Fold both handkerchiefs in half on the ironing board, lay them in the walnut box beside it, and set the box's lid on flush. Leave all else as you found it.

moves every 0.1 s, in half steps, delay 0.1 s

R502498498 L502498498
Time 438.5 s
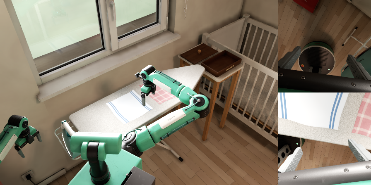C543 R510798543500600500552500585110e575746475 L347801454500600501552499586110e329757363

R502492498 L500494498
R500480498e499482504 L500480498e500482502
R499464496e499464504 L501464496e500464502
R501450496e498454502 L501450496e500454502
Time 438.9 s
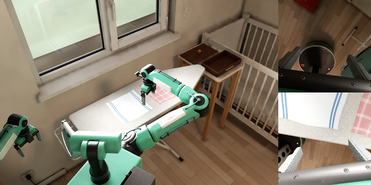C543 R510795544500600500552500585110e575745475 L347798454500600501552499586110e329756363

R501444496e498456502 L501446496e503456504
R500452498e499460504 L500452498e503458504
R500458498e499462504 L500458498e501460504
R500458498e499460504 L502458498e500462502
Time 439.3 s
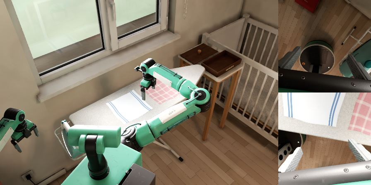C543 R510785543500600500552500585110e575735475 L347788454500600501552499586110e329746363

R502460498e498460502 L502462498e500462502
R501472496e500464502 L501474496e498468502
hold
hold
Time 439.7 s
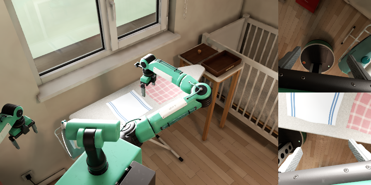C543 R510778543500600500552500585110e575727475 L348781454500600501552499586110e329738363

hold
hold
hold
hold
B499496498
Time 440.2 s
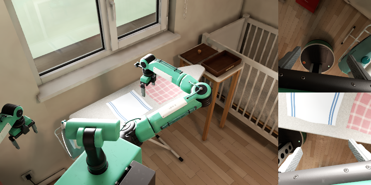C543 R510778543500600500552500585110e575726475 L347781454500600501552499586110e329738363

B498489496
B496482494
B495476492
B493469489
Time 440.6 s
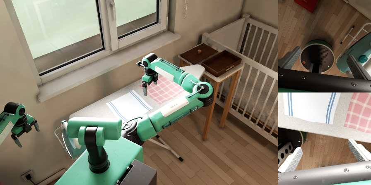C543 R514778546500600500553500585110e579726477 L351782458500600501553499585110e332737368

B492463487
B491458485
B490453483
B489448481
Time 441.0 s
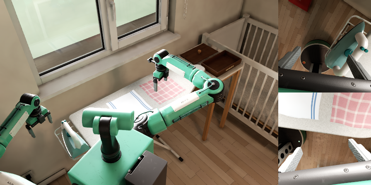C543 R532778555500600500556500583110e594726484 L365781474500600501556499583110e342737385

B487444480
B486441479
B486437477
B486434476
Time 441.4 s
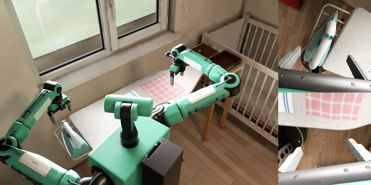C543 R560778569500600500561500579110e617726494 L389782498500600501561499579110e361737410

B485432476
B484431475
B484431475
B484431475
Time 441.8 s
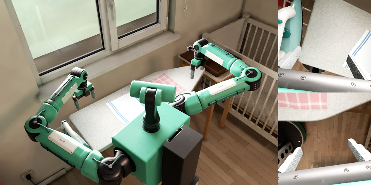C543 R596778583500600500567500575110e647726504 L419782525500600500566499575110e385737439

B484431475
B485433475
B486435476
B486437478
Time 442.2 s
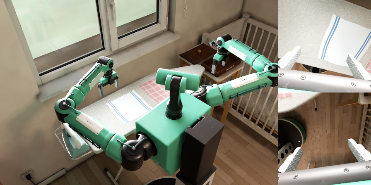C543 R633778595500600500572500569110e678726512 L453781550500600501572499569110e411737467

B486440479
B487443480
B489448481
B490453483
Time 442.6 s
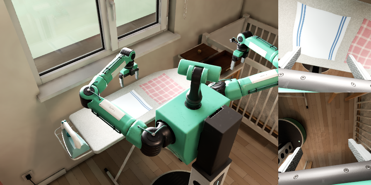C543 R666778602500600500577500564110e706726517 L484781570500600501576499565110e437737489

B491458485
B492464487
B493470489
B495476491
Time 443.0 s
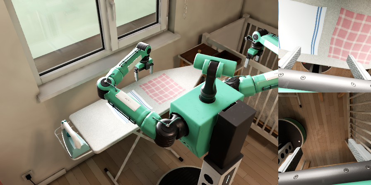C543 R690778607500600500579500561110e725726519 L506781583500600500579500561110e455738505

B496482493
B498489496
hold
L497498496
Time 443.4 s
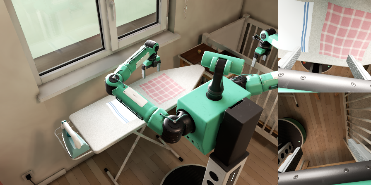C543 R701778608500600500581500559110e734726520 L516781588500600500581500559110e464738511

hold
hold
hold
R471500498499500508500 L500502500500516500500
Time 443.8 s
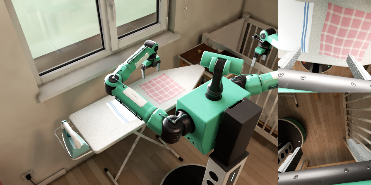C543 R700778608500600500581500559110e734726520 L515781588501600501581499559110e464737511

R435500499499500518500 L496506501500532500500
R407504502498500527500 L492510501500538500500
R389506504499494533500 L494510501500538500500
R374508506500472540500 L496508501500540500500
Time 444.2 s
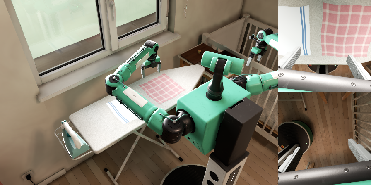C543 R688779609488599499580510559110e735729524 L515783589500600500590500543110e464739512

R361508506505450548500 L498506500500540500500
R355506507510444553500 L496506501500538500500
R355504507514448551500 L496508501500538500500e500504500
R361506506517454530500 L496508499500538500500e500502500
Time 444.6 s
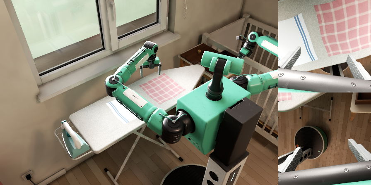C543 R659781611457590492552531580110e735739537 L514785590500600500599500515110e464742512

R366510508521458507500 L496508499500538500500
R368514511525460492500 L494508501500540500500
R371514513526462484500 L494510503500540500500
R372514513523464480500 L496508501500538500500
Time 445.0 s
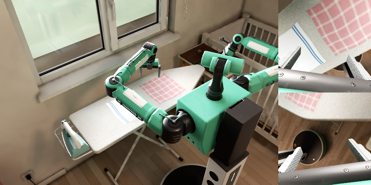C543 R630784613452587489520523595110e729747561 L513787590500600500599500485110e464743512

R374514512521464481500 L496506501500538500500
R374512512519462481500e371550642 L496506501500538500500
R374512510519462481500 L496508501500538500500
R376510510517462479500 L496508499500538500500e503504504
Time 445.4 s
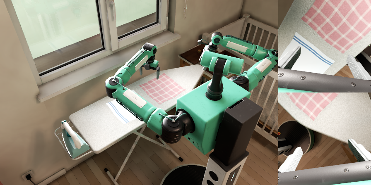C543 R603787616468594492494506600110e707758592 L513789591500600500590500457110e464745513

R382512511515464480500 L496506499500538500500e500504500
R390510510512466482500 L496506501500538500500
R400510509510468484500 L496508501500538500500
R414508507508470485500 L498506500500534500500
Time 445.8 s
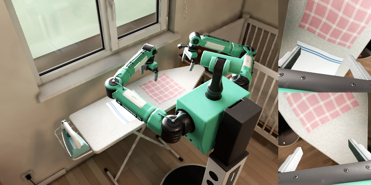C543 R577790619484599496467499594110e675763612 L512791592500600500574500433110e464746513

R424506505506474487500 L498504498502526500500
R432504506506478489500 L500502498502516500500
R440504505505482491500e423482511
R454502503505486491500e447466508
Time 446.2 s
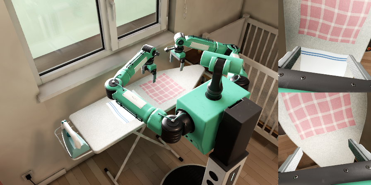C543 R559792621495600498448499586110e652763618 L511793592500600500559501419110e464747513

R466502501503488493500e456474504 Le502498502
R480498501
hold
hold
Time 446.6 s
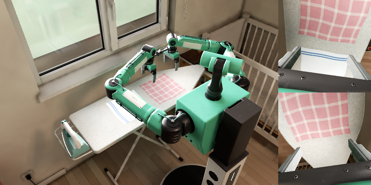C543 R551793622500600500441500581110e643758619 L511792592500600500559501419110e464747513

hold
hold
R499498496
R499498494 L499496496
R499496494 L499496494
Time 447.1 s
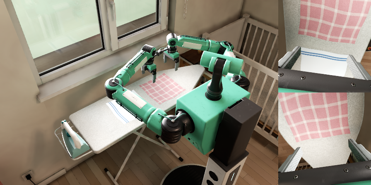C543 R551793622500600500441500581110e643758619 L511793592500600500559501419110e464747513

R499496494
hold
hold
hold
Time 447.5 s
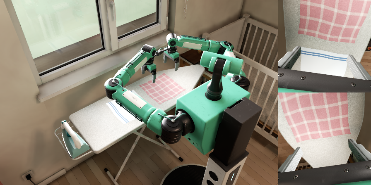C543 R551793622500600500441500581110e643758619 L511792592500600500559501419110e463747513

R505524495502500500460 L505522495500500498460
R513550494502500500460 L511550494500500498460
R517572493500502500460 L516572496500502500460
R519580491500502500466 L519582495500502500466
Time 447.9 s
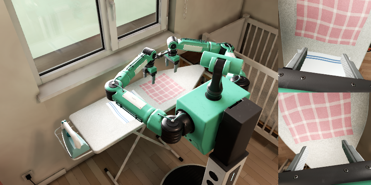C543 R553800621500600501441499581071e645761619 L512800592500600500559500419071e463750513

R519582491e512524496 L519582493e505542507
R515576492e516530496 L515576494500502500500e509536505
R509566495500502500500 L509566495500502500500e507536505
R505560495 L505562495e504534501
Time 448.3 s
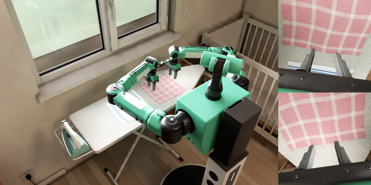C543 R557818620500600500442500582046e650767618 L516817591500600500557500418046e464758514

R502550498 L502550498
R501542496 L499540496
R500530498 L499530496
R500520498 L499522496
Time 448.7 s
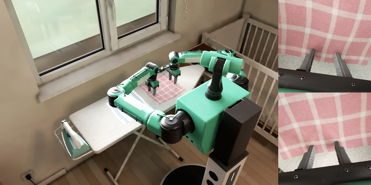C543 R557828620500600500443500582046e651773617 L517828591500600499557499418046e465765514

R499510496 L500510498
hold
hold
R500502498500500500490 L500506498500500498490
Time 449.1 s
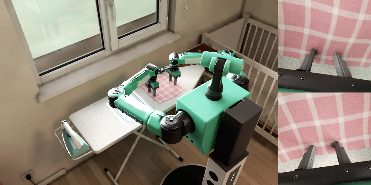C543 R557830620500600500443500582046e651774617 L517830591500600500557500418046e465766514

R501502496500500500490 L500506498500500498490
R500502498500500500490 L500506498498500498490
R500502498500500500490 L501506496498500500490
R500502498500500500490 L501506496500500500490
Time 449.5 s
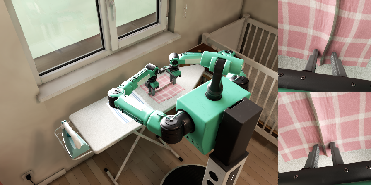C543 R557830620500600500443500582026e651774617 L516830591500600500558500418027e465766514

R500502498500500500490 L499506496500500498490
R500502498500500500491 L499504496498500498490
R500500500500500500492 L501504496498500500491
R500498498500500500495 L501502496500500500494
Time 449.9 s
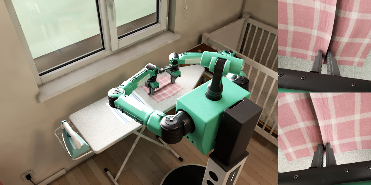C543 R557830620500600500443500582007e651774617 L516830591500600500558500418008e465766514

L499500496
R501498496
hold
hold
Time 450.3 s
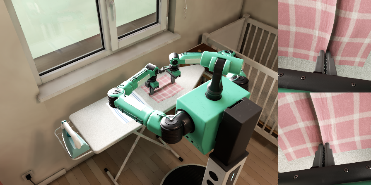C543 R557830619500600500443500582002e651774617 L516830591500600500558500418003e465766514

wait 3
R498470500 L498474498
R496444503 L496446503
R493430505 L493430507500502500495
R489430510 L491432509
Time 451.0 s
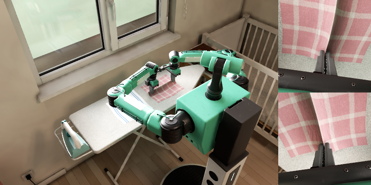C543 R557824620500600500443500582002e651772617 L516824592500600500558500418003e465764514

R484430516 L486432516e508462511
R483434523 L481434523e510462513
R481436525e484488502 L480434527e514466514
R479438525e468468505 L481438525e514470512
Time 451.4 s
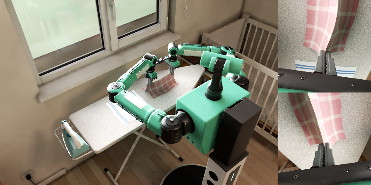C543 R554810624500600500443500582002e647766618 L513810596500600500557499418002e466756516

R481448521 L483446523
R486460516502500500500 L486462516
R499500496 L499502496
R513538478 L513540476
